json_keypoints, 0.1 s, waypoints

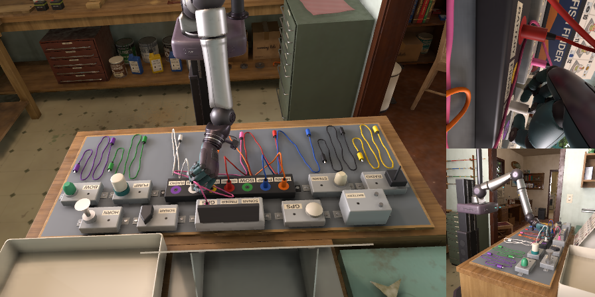R 665 -21 957, 35 -77 -54, 91 41 1, 9, tips 16 30 106, 18 65 109, 6 43 68, -10 41 59, -22 40 54. Base. Camera 1314 123 1708, -73 -4 -68, 0 100 -6
{"arm": {"points": [623.7, 71.3, 1021.6, 652.0, -26.6, 956.5, 678.5, -14.7, 956.7], "thumb": [16.0, 30.3, 106.2], "index": [17.7, 65.5, 108.6], "middle": [6.4, 43.3, 68.2], "ring": [-9.8, 41.4, 59.2], "little": [-21.7, 40.2, 53.7]}, "base": [0.0, 0.0, 0.000]}

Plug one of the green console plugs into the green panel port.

{"arm": {"points": [618.2, 81.1, 1028.5, 640.1, -20.1, 963.9, 680.3, -2.0, 964.2], "thumb": [15.3, 17.5, 108.6], "index": [15.7, 77.6, 109.1], "middle": [6.4, 43.3, 71.8], "ring": [-9.8, 39.9, 62.9], "little": [-21.6, 40.2, 55.4]}, "base": [-0.7, -0.3, 0.000]}
